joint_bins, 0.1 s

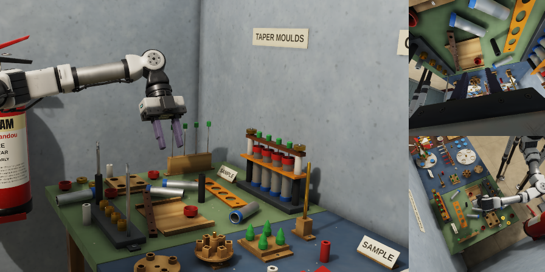R joints -40 87 80 84 62 92 75, 756 -113 957, -28 -45 -85, 85 -53 0, 38. Torso joints 622. Base. Camera -181 -710 1237, 86 46 -23, 48 -88 3

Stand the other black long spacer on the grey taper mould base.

137 126 130 119 131 125 129 87 128 128 128 128
